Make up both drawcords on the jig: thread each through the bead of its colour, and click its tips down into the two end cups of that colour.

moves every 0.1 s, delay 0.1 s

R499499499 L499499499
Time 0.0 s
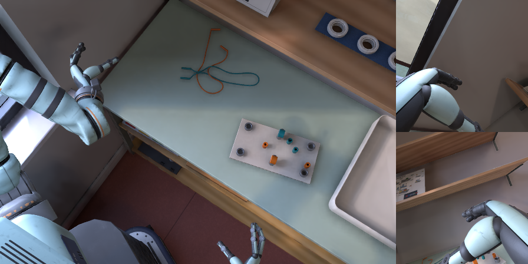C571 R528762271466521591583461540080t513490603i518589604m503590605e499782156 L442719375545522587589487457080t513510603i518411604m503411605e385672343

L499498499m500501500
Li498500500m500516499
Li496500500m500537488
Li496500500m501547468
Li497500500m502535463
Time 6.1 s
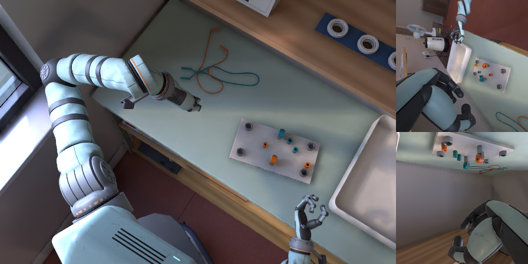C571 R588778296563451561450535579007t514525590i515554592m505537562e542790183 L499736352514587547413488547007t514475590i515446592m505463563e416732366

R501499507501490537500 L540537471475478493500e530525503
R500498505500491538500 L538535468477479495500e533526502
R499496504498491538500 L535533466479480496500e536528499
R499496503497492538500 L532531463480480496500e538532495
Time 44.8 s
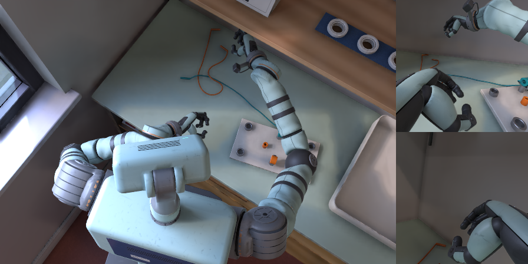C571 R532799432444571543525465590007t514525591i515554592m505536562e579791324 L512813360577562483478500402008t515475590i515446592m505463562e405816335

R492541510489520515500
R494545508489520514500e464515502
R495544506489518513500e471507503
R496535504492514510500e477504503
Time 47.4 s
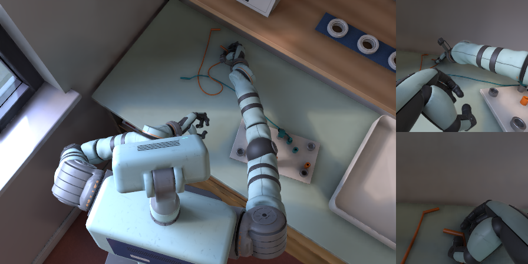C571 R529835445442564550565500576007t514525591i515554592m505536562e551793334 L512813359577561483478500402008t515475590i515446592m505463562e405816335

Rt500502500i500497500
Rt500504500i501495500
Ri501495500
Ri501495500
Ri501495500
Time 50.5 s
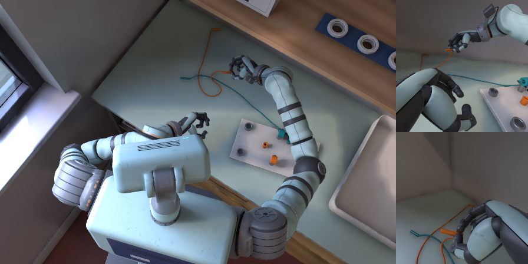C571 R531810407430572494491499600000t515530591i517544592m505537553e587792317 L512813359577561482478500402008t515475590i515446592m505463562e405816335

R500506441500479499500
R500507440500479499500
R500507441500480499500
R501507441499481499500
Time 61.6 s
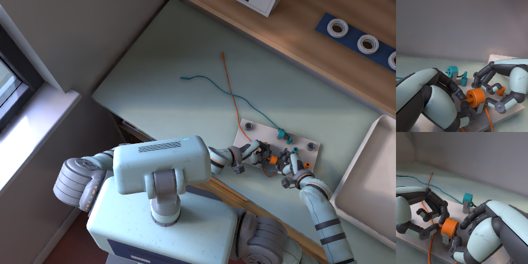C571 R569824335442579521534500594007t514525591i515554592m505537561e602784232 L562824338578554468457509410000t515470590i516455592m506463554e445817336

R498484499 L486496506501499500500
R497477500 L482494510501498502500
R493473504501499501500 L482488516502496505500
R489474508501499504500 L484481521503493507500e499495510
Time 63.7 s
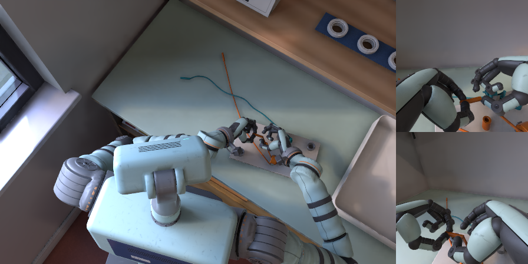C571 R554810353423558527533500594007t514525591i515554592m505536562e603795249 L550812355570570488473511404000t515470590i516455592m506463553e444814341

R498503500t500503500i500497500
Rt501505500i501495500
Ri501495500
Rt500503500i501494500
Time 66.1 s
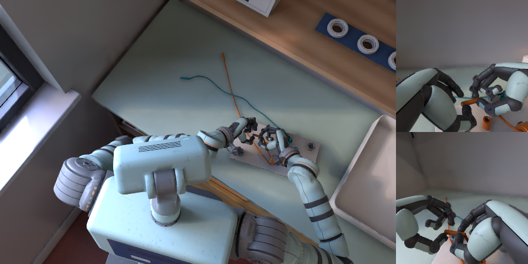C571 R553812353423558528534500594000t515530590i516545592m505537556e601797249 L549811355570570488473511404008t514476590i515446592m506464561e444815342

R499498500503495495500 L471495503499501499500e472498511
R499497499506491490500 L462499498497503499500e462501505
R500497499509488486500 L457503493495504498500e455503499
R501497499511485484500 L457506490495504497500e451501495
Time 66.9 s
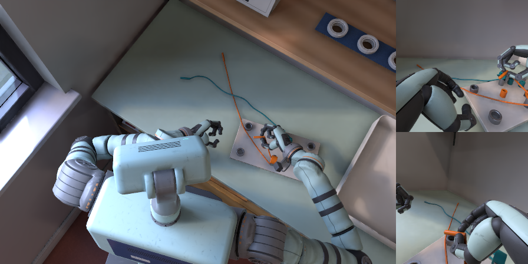C571 R554811353438576521499473596000t514530590i516545592m506537555e609787254 L519813351573564476466503406008t515475590i515446592m506464562e410814340

R500497499511484483500 L481504494497502499500
R501497498512483482500
R501497498512483482500e502498506 L498499499
R501497498512484482500
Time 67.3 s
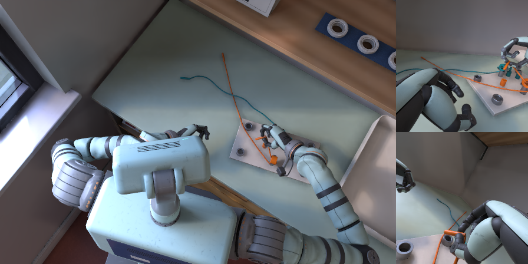C571 R555811353454586522467461586000t514530590i516545592m506537555e612782257 L511816349573562471463500407008t515475590i515446592m506464562e399812338

R501497498512484482500
R500497498511483482500
R500498499511483482500
R501498499511483482500
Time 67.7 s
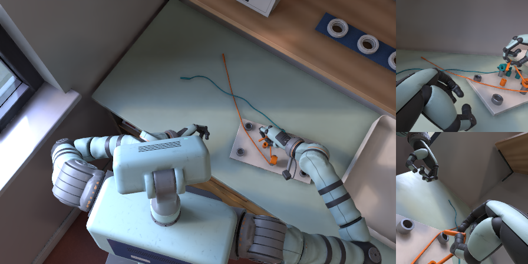C571 R557811352473592529437460566000t514530590i516545592m506537555e613781259 L511816349573562471463500407008t515475590i515446592m506464562e399812338

R502498498512483482500
R502499498512484482500
R501499498511484482500
R501499499511484483500
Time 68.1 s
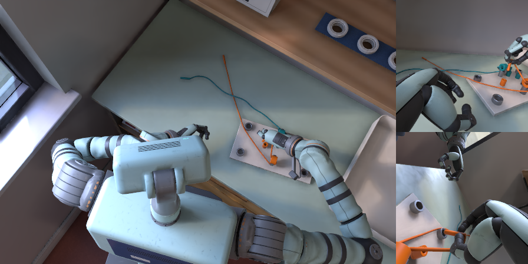C571 R558811353489591541413471541000t515530590i516545592m506537555e613780261 L511816349573562471463500407008t515475590i515446592m506464562e399812338

R501500499510485484500
R501503498508488487500
R501507498506491490500
R500511499504495494500
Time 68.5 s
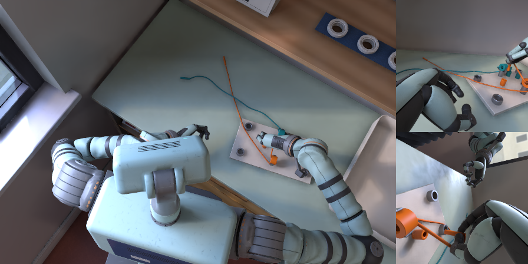C571 R559812353499585553402489517000t515530590i516545592m506537555e614780262 L511816349573562471463500407008t515475590i515446592m506464562e399812338

R500513499502498497500
R499511499
R499507499
hold
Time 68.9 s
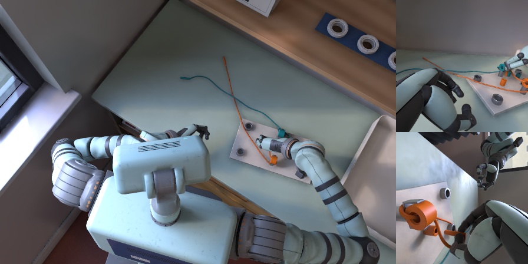C571 R560817353502583556401494512000t514530590i516545592m506537555e612783262 L511816349573562471463500407008t515475590i515446592m506464562e399812338

hold
hold
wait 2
R500499500
hold
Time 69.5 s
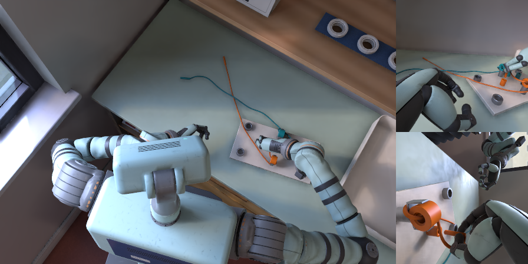C571 R560818353502583556401494512000t514530590i516545592m506537555e612783261 L511816349573562471463500407008t515475590i515446592m506464562e399812338

hold
R499498499
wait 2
R499500498502500499500
R499503498503500498500
R498504498503500498500
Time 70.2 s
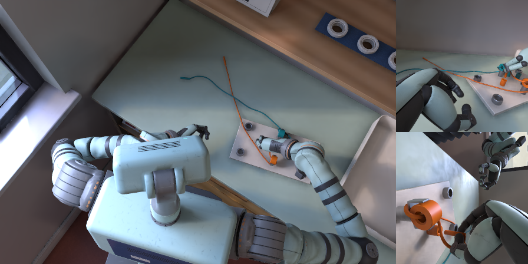C571 R560818353502582557401495512000t514530590i516545592m506537555e612784261 L511816349573562471463500407008t515475590i515446592m506464562e399812338

R498505498502500499500
R499507499e495510497
R500507499
R499506499
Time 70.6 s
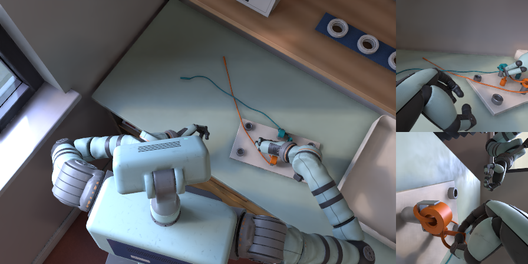C571 R560821352504580559401496512000t514530590i516545592m506537555e610787259 L511816349573562471463500407008t515475590i515446592m506464562e399812338

R499504499
Rt500502499i500499499m500500501
Rt500498500i499505500m500499504
Rt500495501i499508500m500500504
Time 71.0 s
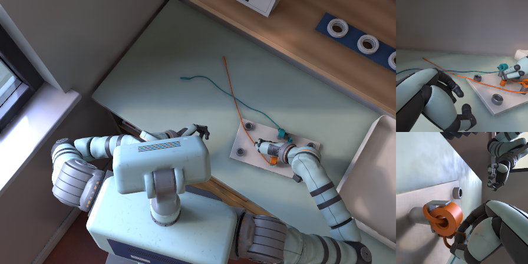C571 R560824352504580559401496512000t514530590i516545592m506537555e609789259 L511816349573562471463500407008t515475590i515446592m506464562e399812338

Ri499508500m500500505
Rt500497500m500500504
hold
hold
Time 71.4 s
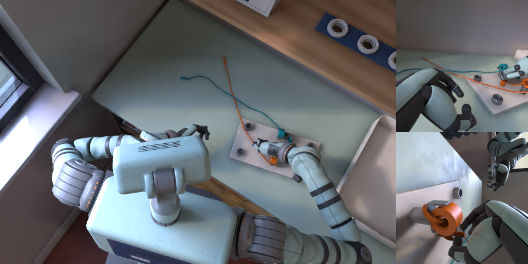C571 R560824352504580559401496512007t514525591i515553592m506537561e609788259 L511816349573562471463500407008t515475590i515446592m506464562e399812338

hold
R499496497
R499494495
R499491495
R500489496
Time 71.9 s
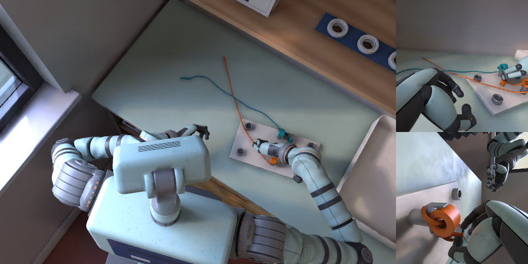C571 R560823351504580559401496512007t514525590i515554592m506537562e610788258 L511816349573562471463500407008t515475590i515446592m506464562e399812338

R506491499
R513494502
R514497503
R511498502
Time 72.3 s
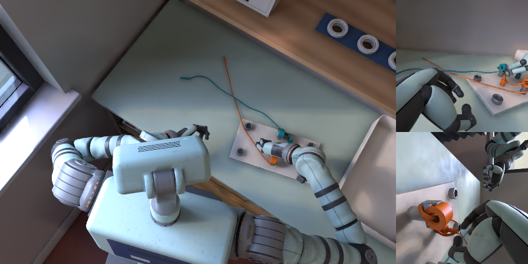C571 R563820351504580559401496512007t514525590i515554592m506537562e611784257 L511816349573562471463500407008t515475590i515446592m506464562e399812338

R506498500
hold
hold
hold
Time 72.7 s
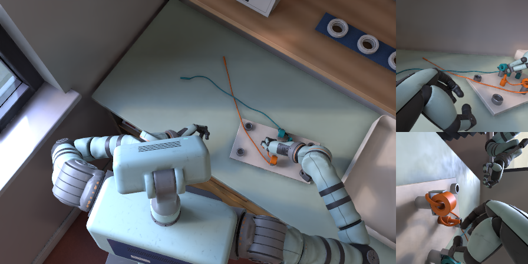C571 R566819352504580559401496512007t514525590i515554592m506537562e612783257 L511816349573562471463500407008t515475590i515446592m506464562e399812338

R499501500
R498504500
R498506500
R499506500
R500506500
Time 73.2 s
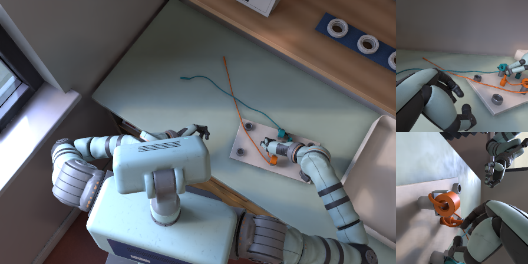C571 R566822352503580559401496512007t514525590i515554592m506537562e611785257 L511816349573562471463500407008t515475590i515446592m506464562e399812338

R500508500
R500509500
R501510500
Ri499501503
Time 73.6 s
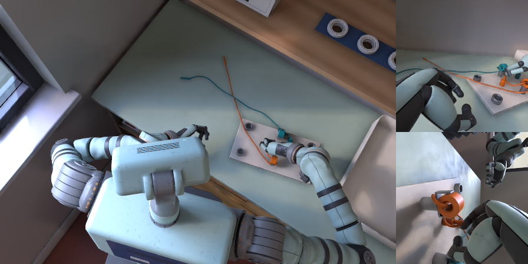C571 R565822352503580560401495512007t514525590i515553589m506537562e610786257 L510815348573562471463500407008t515475590i515446592m506464562e399812338

R501507501i499502504
R501499500i499502505
R501490499i499503505
R500490500i499502504
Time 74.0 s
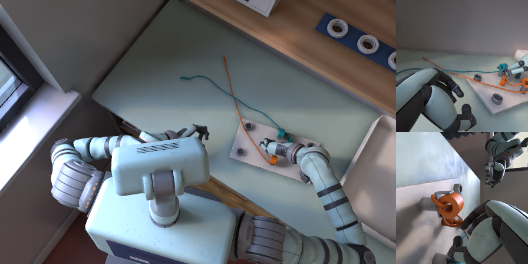C571 R566822352503580559401495512007t514525590i515553591m506537562e611785257 L510816348573562471463500407008t515475590i515446592m506464562e399812338

R499493499i500500501
Ri500499498 L498498498
hold
R499498499
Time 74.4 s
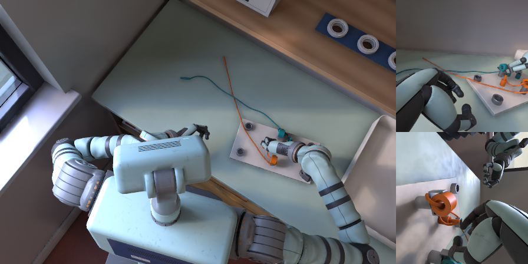C571 R566820352503580559401496512008t514525590i514555594m506537562e612783257 L511816349573562471463500407008t515475590i515446592m506464562e399812338

R499495499
R498490498
R496483498498502502500
R493478500496504504500
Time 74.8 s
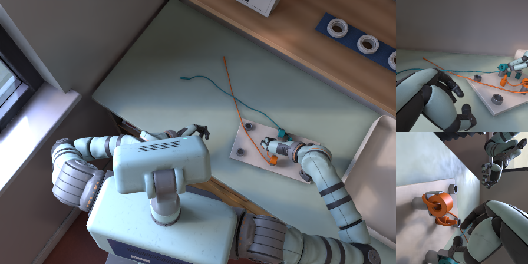C571 R566818351504580559401496512008t514525590i514554592m506537562e612782257 L511816349573562471463500407008t515475590i515446592m506464562e399812338

R488478507493507507500
R483479514489510511500
R479480519486512514500
R477481522485514515500e500502538
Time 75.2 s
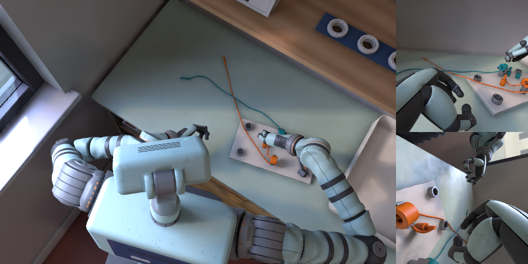C571 R561809354500587550404487523008t514525590i514554592m506537562e615777264 L511816349573562471463500407008t515475590i515446592m506464562e399812338

R474484525485514515500
R470488527485514516500
R465493531484515516500
R460498536484515516500
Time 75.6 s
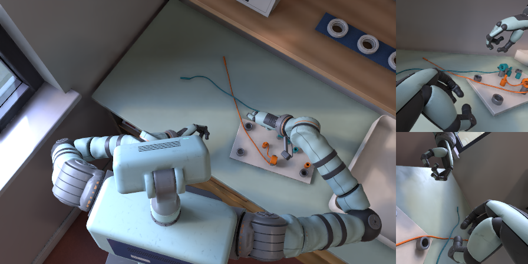C571 R549803365488595529415475547008t514525590i514554592m506537562e614778282 L511816349573562471463500407008t515475590i515446592m506464562e399812338

R456501540484516517500
R454502542484517517500e467519550
R454503541484516517500
R456504539484515516500
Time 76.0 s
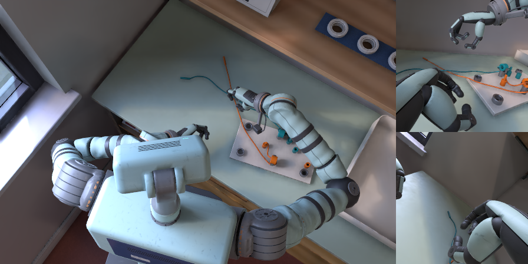C571 R530804381469595509436472572008t514525590i514554592m506537562e603784305 L511816349573562471463500407008t515475590i515446592m506464562e399812338

R458506537485515516500
R460509536485516516500
R465518532485516516500
R471527526485515515500
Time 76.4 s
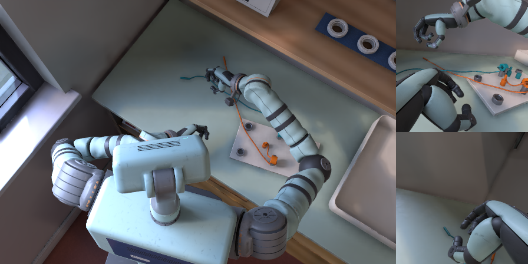C571 R510806398448585495460481590008t514525590i514554592m506537562e586789321 L510816349573562471463500407008t515475590i515446592m506464562e399812338

R477534520486514514500
R483537515488513513500
R489529509491510510500
R494518505495507506500
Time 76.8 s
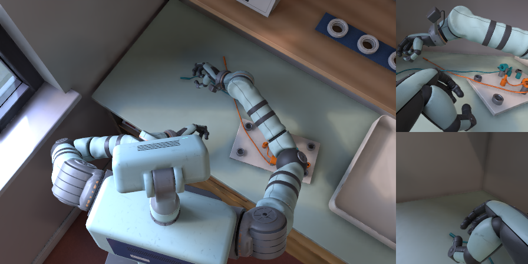C571 R499820407430570490482496598008t514525590i514554592m506537562e572796325 L510816349573562471463500407008t515475590i515446592m506464562e399812338

R497509502498504503500
hold
hold
hold
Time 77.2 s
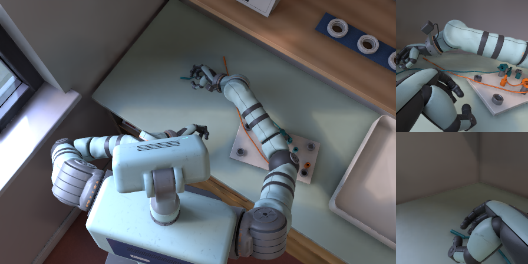C571 R497825409425566491488500599008t514525590i514554592m506537562e568798325 L510816349573562471463500407008t515475590i515446592m506464562e399812338

hold
hold
R501499498
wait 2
R501498499
hold
R500499499
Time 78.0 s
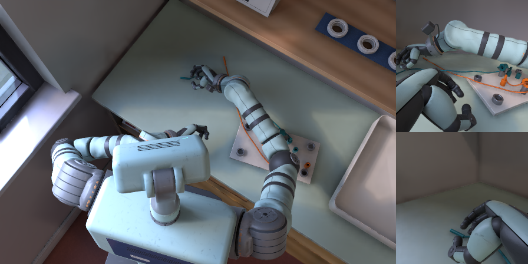C571 R497825409425566491488500599008t514525590i514554592m506537562e569798325 L510816349573562471463500407008t515475590i515446592m506464562e399812338

R498503502500501500500
R495507506500502500500
R492511510500502500500
R491515513500503500500
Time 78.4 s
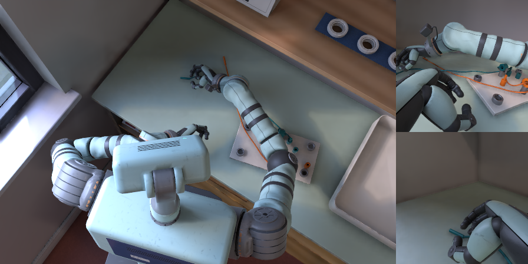C571 R496827411425566492490500599008t514525590i514554592m506537562e567798325 L510816349573562471463500407008t515475590i515446592m506464562e399812338

R493515510500503500500
R496513505
R498508502
R500504500
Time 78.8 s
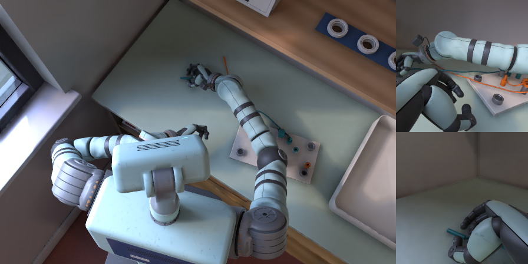C571 R493834415425565494493500600008t514525590i514554592m506537562e559799328 L510816349573562471463500407008t515475590i515446592m506464562e399812338

hold
R501500498500501500500m499500501
Rt500502500i500497500
Rt500504500i500495500m500500501
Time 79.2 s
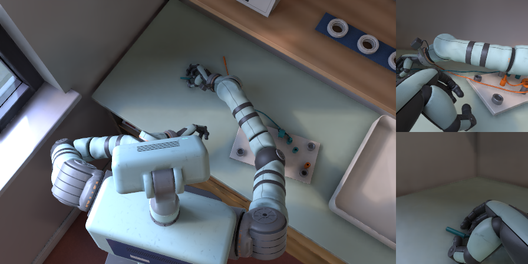C571 R493835416424565495493500600007t514525590i515554592m505537562e558799328 L510816349573562471463500407008t515475590i515446592m506464562e399812338

Ri501495500
Ri501495500
Ri501495500
Rt500501500i500495500
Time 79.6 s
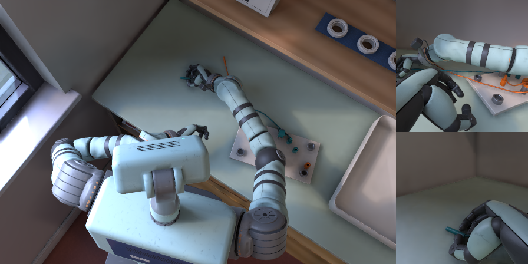C571 R493835416424565495494500600002t515528590i515549592m505536562e558799328 L510816349573562471463500407008t515475590i515446592m506464562e399812338

Rt500503500i500495499
Ri500500499
Rt500501500i500498499
Rt500503498i501495498m500500499
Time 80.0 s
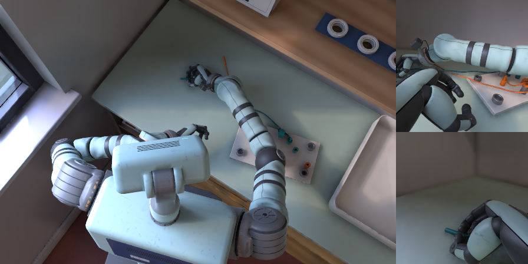C571 R493835416425565495494500600000t515530591i516546592m505536562e558799328 L510816349573562471463500407008t515475590i515446592m506464562e399812338

Rt500505497i501493497m500500497
Rt500506497i501493496
Rm500500497
Rm500500497
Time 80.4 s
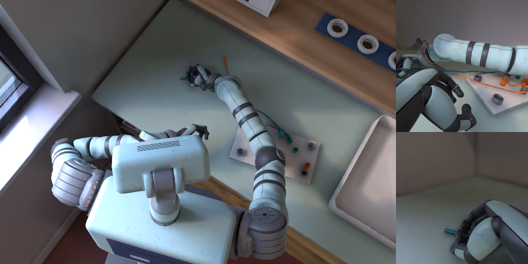C571 R493835416425565495494500600000t515530590i516545592m505537559e558799328 L510816349573562471463500407008t515475590i515446592m506464562e399812338

hold
Rm500500497
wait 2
R500498499m500500498
R501495498
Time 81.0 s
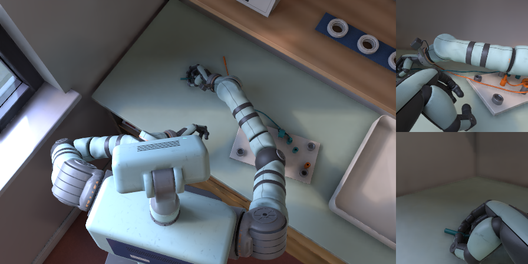C571 R493835416424565495494500600000t515530590i516545592m506537555e558799328 L510816349573562471463500407008t515475590i515446592m506464562e399812338

R502487498500500499500t500505498i501494497m500501498
R504479497501499499500t501503499i501496498
R511470495503498497500t501502499m500500501
R520462493504497494500t501503499
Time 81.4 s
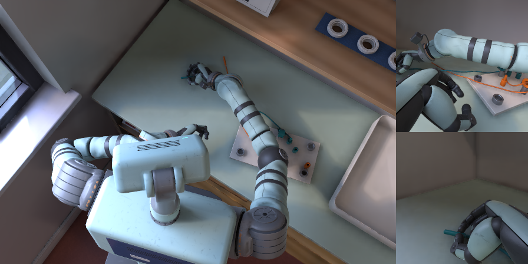C571 R494831415425566495493500600000t514530590i516545592m506538553e561798328 L510816349573562471463500407008t515475590i515446592m506464562e399812338

R530459490506496492500t501504498i501495497
R538462488507494490500
R543471486508493488500t501505498i501494497m500501499
R545482484509493486500t501506497i501494496
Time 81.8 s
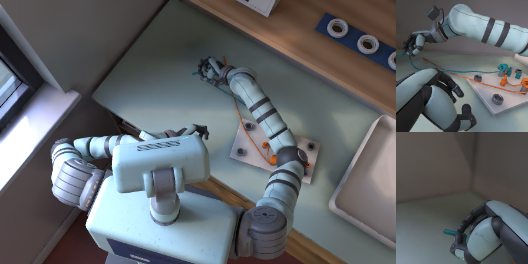C571 R506815412434575497487492599000t515530590i516545592m506537554e575792326 L510816349573562471463500407008t515475590i515446592m506464562e399812338

R549492482510492484500
R553498480512491482500m500500499
R555501479512490481500
R555502479512490482500
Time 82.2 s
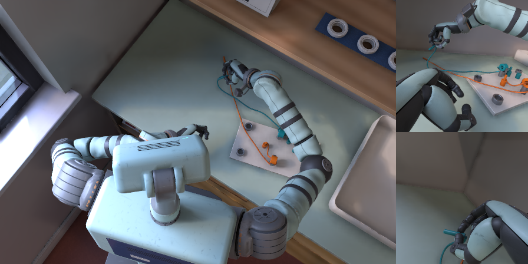C571 R529811405454589505473481594000t514530590i516545592m506538553e591788317 L510816349573562471463500407008t515475590i515446592m506464562e399812338

R553502480512491482500
R551502481511491482500
R552503480511491482500
R553503479512491482500e518496466
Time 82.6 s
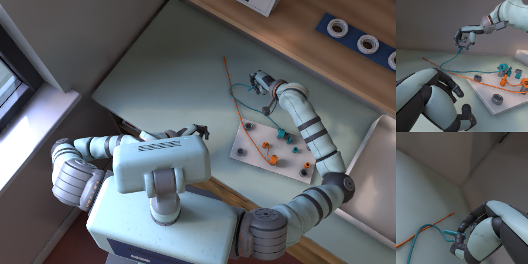C571 R553813397478596517454474585000t514530590i516545592m506538553e603784304 L510816349573562471463500407008t515475590i515446592m506464562e399812338

R551502477511491483500e515496465
R548502476511492483500
R547502473512492482500
R547502469512491481500
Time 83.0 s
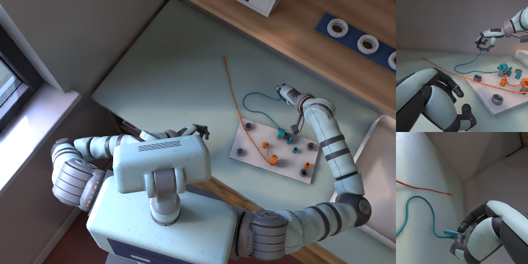C571 R577814388500594533437474573000t514530590i516545592m506538553e611781287 L511816349573562471463500407008t515475590i515446592m506464562e399812338

R546502467512491481500
R543502466512491482500
R531501464511491482500
R515501462510492483500
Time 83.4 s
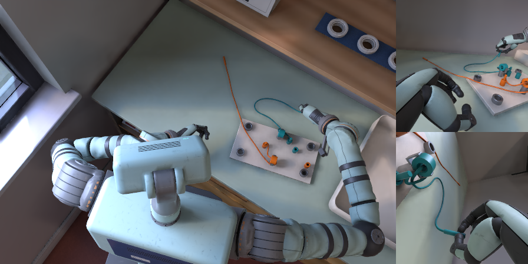C571 R598815375518584552421481559000t514530590i516545592m506538553e615777268 L511816349573562471463500407008t515475590i515446592m506464562e399812338

R494501460509493486500
R479500459508494488500e491499456
R471500464506496491500
R468501472504497494500
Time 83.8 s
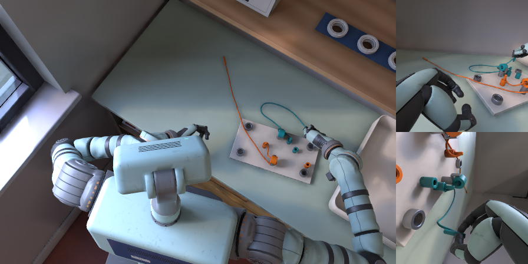C571 R600816360528571564413490549000t514530590i516545592m506538553e613775248 L511816349573562471463500407008t515475590i515446592m506464562e399812338

R472502481503498496500
R479502488t501506498i501494497
R487503493t501504499i501496498
R493502496500499500500t501503499m500500501
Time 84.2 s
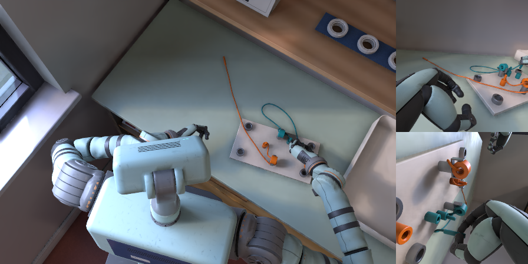C571 R588817349532564570411495545000t514530590i516545592m506538553e608778239 L511816349573562471463500407008t515475590i515446592m506464562e399812338

R497501498m500499502
hold
Rm500500502
hold
